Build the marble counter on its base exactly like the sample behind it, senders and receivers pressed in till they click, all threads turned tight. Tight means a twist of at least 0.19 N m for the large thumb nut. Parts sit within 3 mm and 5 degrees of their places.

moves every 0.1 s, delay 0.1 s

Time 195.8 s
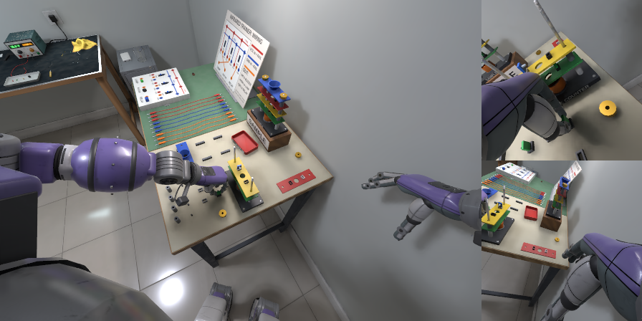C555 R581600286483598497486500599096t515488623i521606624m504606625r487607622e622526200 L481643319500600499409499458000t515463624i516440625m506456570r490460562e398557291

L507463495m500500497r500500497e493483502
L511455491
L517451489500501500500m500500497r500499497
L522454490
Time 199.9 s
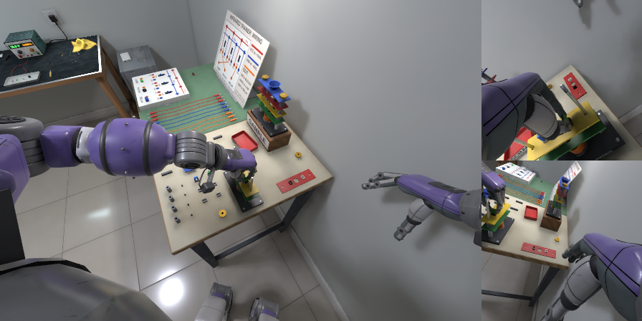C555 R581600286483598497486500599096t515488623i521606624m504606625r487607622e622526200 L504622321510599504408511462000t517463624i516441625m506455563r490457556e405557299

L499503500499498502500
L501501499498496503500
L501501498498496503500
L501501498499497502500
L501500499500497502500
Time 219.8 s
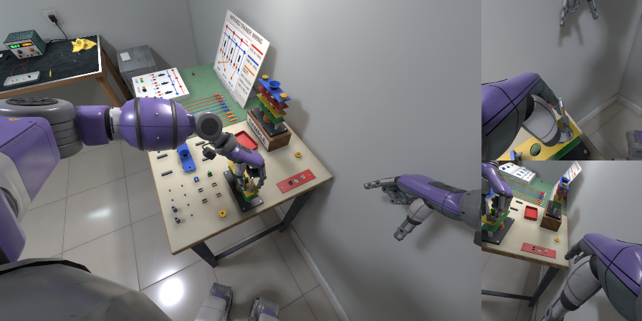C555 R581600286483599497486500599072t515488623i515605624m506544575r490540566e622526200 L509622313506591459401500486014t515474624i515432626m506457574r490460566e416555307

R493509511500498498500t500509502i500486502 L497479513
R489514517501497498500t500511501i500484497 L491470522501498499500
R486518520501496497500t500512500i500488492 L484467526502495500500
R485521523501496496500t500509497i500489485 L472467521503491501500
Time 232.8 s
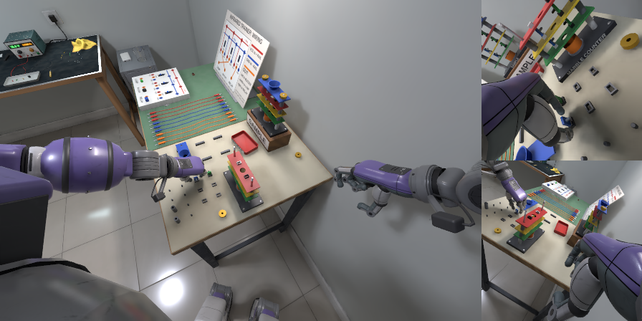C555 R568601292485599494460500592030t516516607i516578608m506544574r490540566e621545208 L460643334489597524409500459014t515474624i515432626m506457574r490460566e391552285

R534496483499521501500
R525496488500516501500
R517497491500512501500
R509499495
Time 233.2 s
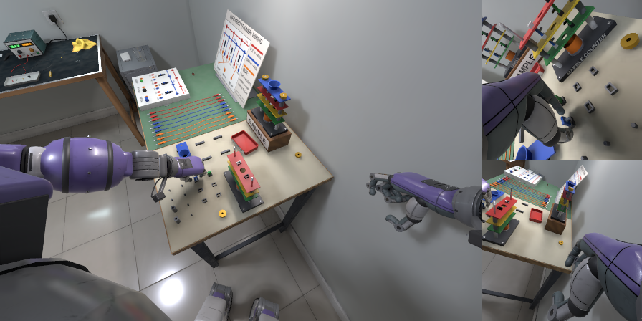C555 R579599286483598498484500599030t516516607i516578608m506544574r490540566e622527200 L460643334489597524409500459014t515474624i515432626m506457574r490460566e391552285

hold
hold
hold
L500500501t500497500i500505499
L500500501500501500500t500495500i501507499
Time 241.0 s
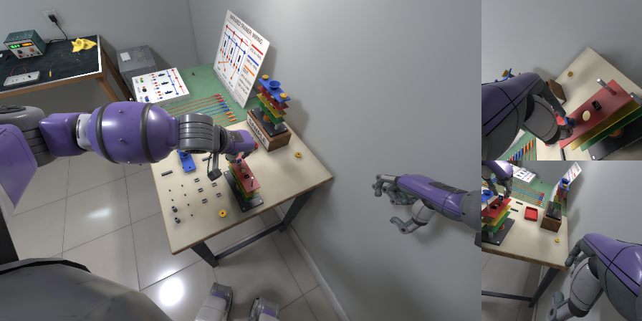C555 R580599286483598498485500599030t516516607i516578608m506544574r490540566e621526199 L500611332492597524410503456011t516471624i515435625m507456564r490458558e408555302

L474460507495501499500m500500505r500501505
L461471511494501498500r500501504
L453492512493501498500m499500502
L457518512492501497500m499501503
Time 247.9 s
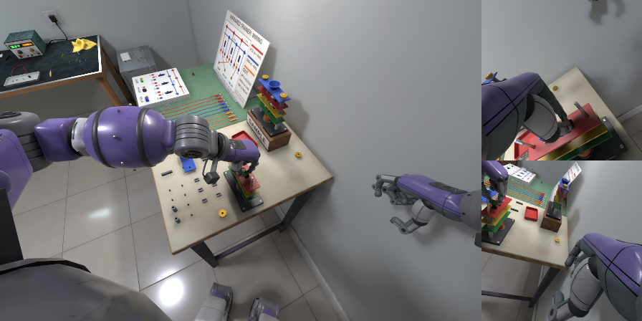C555 R580599286483598498485500599030t516516607i516578608m506544574r490540566e621526199 L505613321506600503410507457001t516465623i516443625m506455563r489457556e406556300

hold
L499505501500501501500
L499506501
L499507501499502501500
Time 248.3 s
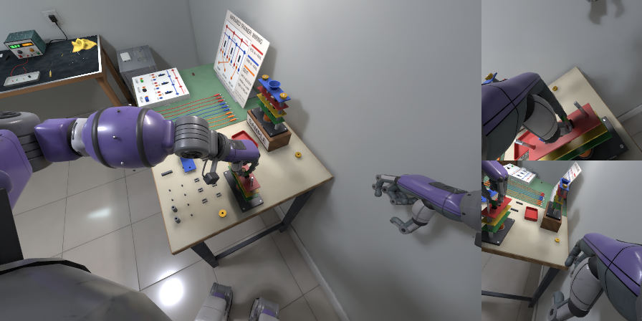C555 R580599286483598498485500599030t516516607i516578608m506544574r490540566e621526200 L505613321507600504409507458001t517465623i516443625m506455563r489457556e406556300

hold
L499507501
Lt502470486m500500499
hold
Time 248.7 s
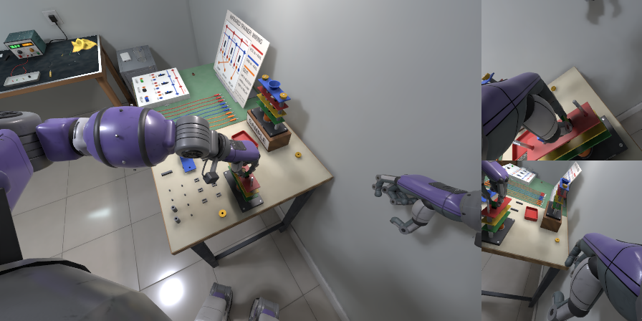C555 R580599286483598498485500599030t516516607i516578608m506544574r490540566e621526199 L505614321506600503409507460001t517465623i516443625m506455563r489457556e406556300

hold
L500503499499501502500
L501501499499502503500
L502501498499503503500
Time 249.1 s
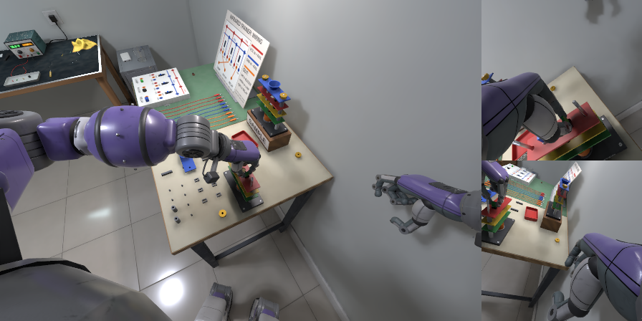C555 R580599286483598498485500599030t516516607i516578608m506544574r490540566e621526199 L505614320504600502408505461001t516465623i516443625m507455562r489457556e407555301

L502501498499503503500
L501500499499500502500
L501499500499496501500
hold
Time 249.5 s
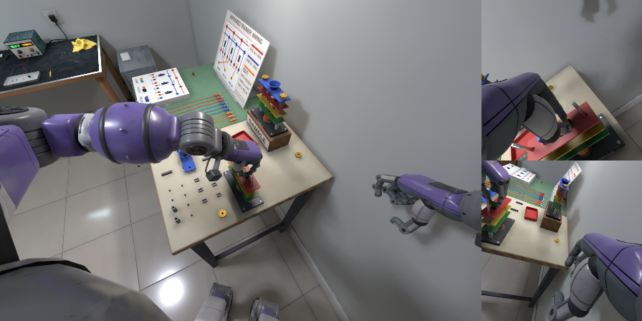C555 R580599286483598498485500599030t516516607i516578608m506544574r490540566e621526199 L505614320502600501408502461001t516465623i516443625m507455562r489457556e408555302

L500500500
L500500500
hold
Lt501477491i505525488
Lt500492498i501509497
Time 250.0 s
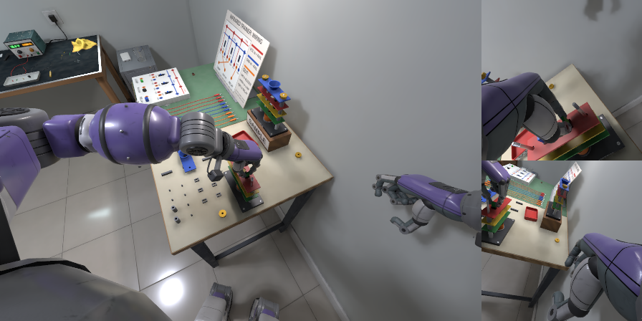C555 R580599286483598498485500599030t516516607i516578608m506544574r490540566e621526199 L506614320502600501409502459001t516465623i516443625m507455562r489457556e409556302

L500501500500499501500t500501500i500499500
L500500500i500498500
L500500500500500500500t500501500i500498500
Lt500501500i499498500
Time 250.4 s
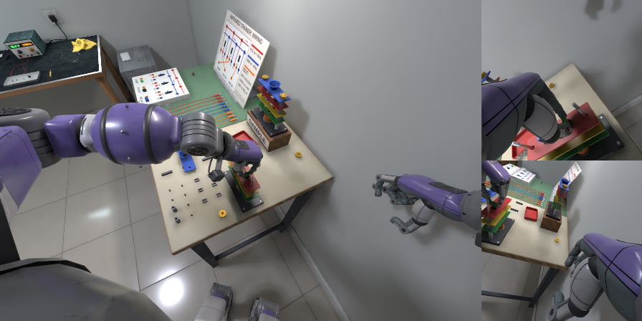C555 R580599286483598498485500599030t516516607i516578608m506544574r490540566e621526199 L506614320501600501409501458005t516468624i516441626m507455562r489457556e409556302

L499498500t500505500i499494500m500500502r500501502
L498488501t500507500i500493500r500501505
L494478504499502500500t500505500i500494500m500501507
L477480512497505499500m500501504r500501505
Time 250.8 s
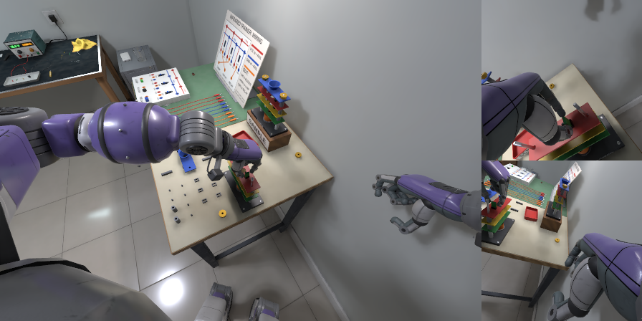C555 R580599286483598498485500599030t516516607i516578608m506544574r490540566e621526199 L505611320501600501409501459013t516473624i515434626m507455564r489458559e408553302

L459490520495507499500m500501507r501501505
L449503518493508498500m500500505r501501504
L446513510493508497500m500500505r500501503
L446523501493509498500
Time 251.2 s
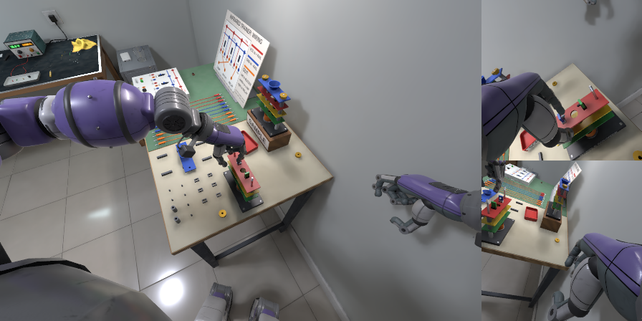C555 R580599286483598498485500599030t516516607i516578608m506544574r490540566e622526199 L489608327503600493405500468015t516474624i515432626m507457572r490459565e396544294

L449527494493509499500r500501501
L450529489493509499500
L451529486493509499500
L454528482494509499500
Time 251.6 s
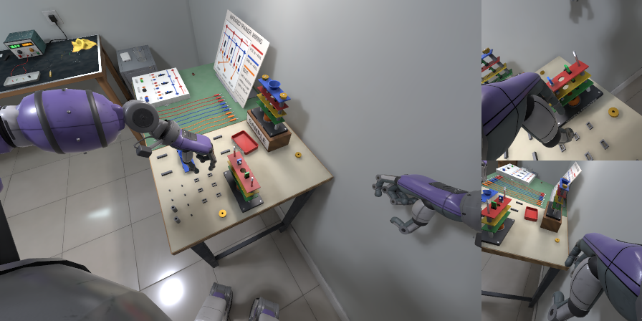C555 R580599286483598498485500599030t516516607i516578608m506544574r490540566e621526199 L467619324504599483402500480015t516474624i515432626m507457574r490460566e389543286

L457527477494509499500
L462525468493509500500
L468525464493508500500
L478529470495506500500e498502496
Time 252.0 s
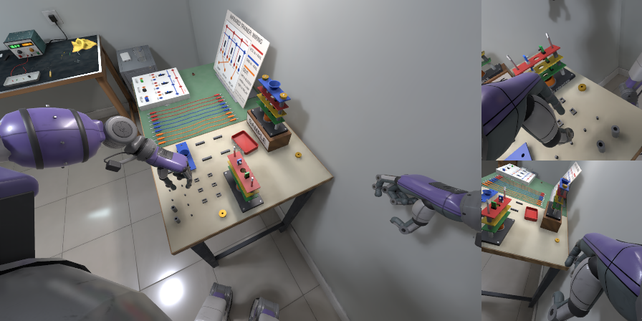C555 R580599286483598498485500599030t516516607i516578608m506544574r490540566e621526199 L452628315502597475400500491015t516474624i515432626m507457574r490460566e386542282

L487531483
L495528493499502501500
L499521498
L501511499
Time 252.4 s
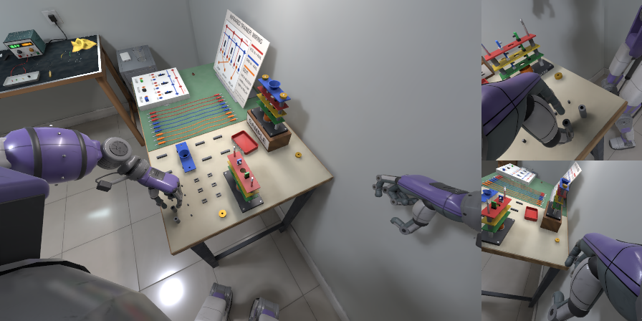C555 R580599286483598498485500599030t516516607i516578608m506544574r490540566e621526199 L445641306500596471400499497015t516474624i515432626m507457574r490460566e387546282

hold
L500500500
hold
Lt500499501i500504500
L500501500500499499500t500496501i500506500
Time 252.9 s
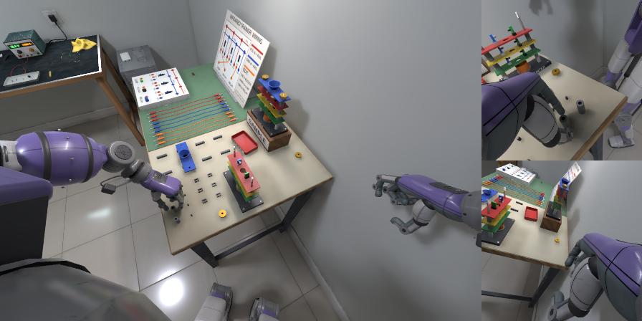C555 R580599286483598498485500599030t516516607i516578608m506544574r490540566e621526199 L445643306500596471400499497015t516474624i515432626m507457574r490460566e387547282

L501501501i500506500
Lt499494500i500506500
Lt499494500i500506500
Lt500494500i501506500
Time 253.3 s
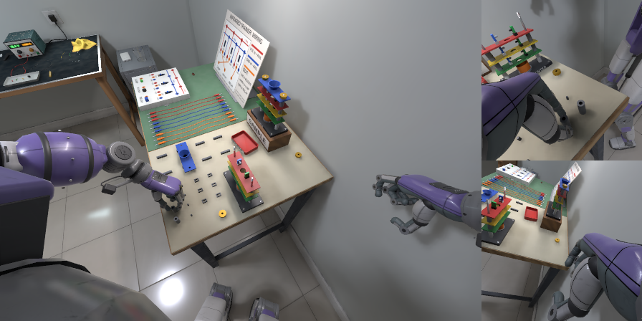C555 R580599286483598498485500599030t516516607i516578608m506544574r490540566e621526199 L446643306501596471400500496006t515469625i515440626m507456574r490460566e388547282

Lt500494500i501507500
Lt500496498i501505498
Lt501491497i502510496m500500498r500500498
Lt501486495i502514494m500500497r500500497
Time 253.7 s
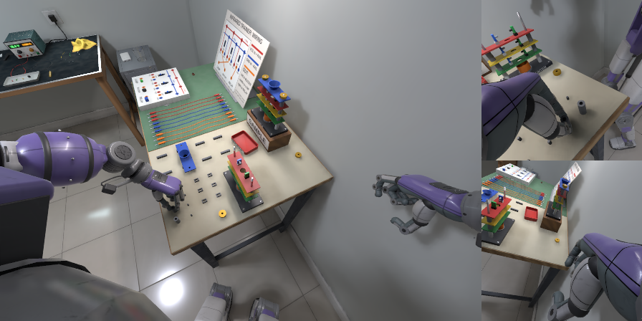C555 R580599286483598498485500599030t516516607i516578608m506544574r490540566e621526199 L446643306501596471400500496002t515467625i516442627m507456574r490460566e387547282

Lm500500497r500500497
L500498500m500500497r500500497
L500489500t502487496m500500497r500500497
L502477501m500500497r500500497
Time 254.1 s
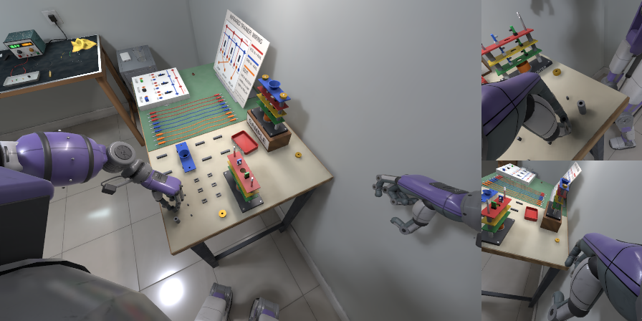C555 R580599286483598498485500599030t516516607i516578608m506544574r490540566e621526199 L446643306501596470400500496001t514466624i516443626m507456570r490460563e387547282

L512467508500497500500
L522465516500494500500m500500497r500499497
L531466522500492500500
L535468525500491499500
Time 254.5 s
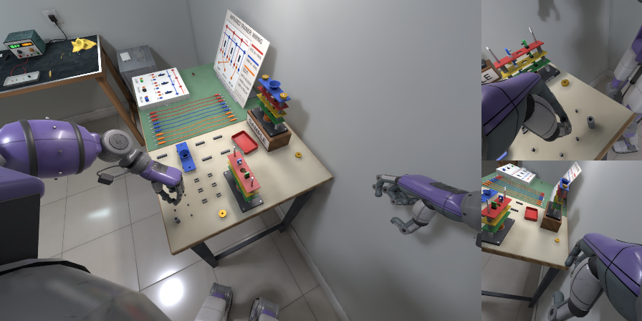C555 R580599286483598498485500599030t516516607i516578608m506544574r490540566e621526199 L452629311502596471400500491001t515466625i516443626m507456566r490459558e386542282

L537470526500490499500m500500497r500499498
L536471525500490500500
L537470526500490500500e512499519
L538470526500490500500m500499499r500499499
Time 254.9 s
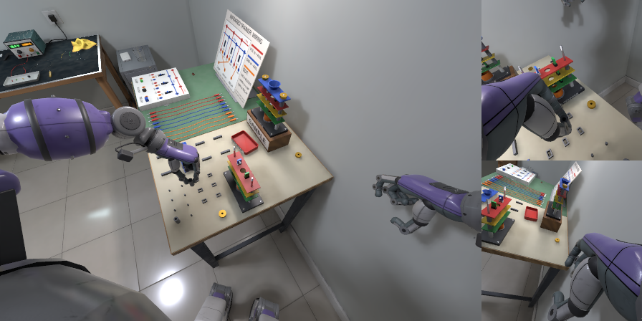C555 R580599286483598498485500599030t516516607i516578608m506544574r490540566e621526199 L467617321507596471403500477001t515466625i516443626m507456563r490458556e390542288

L538470526500490499500
L536471525500490499500
L536470525500490500500
L536472524500491500500
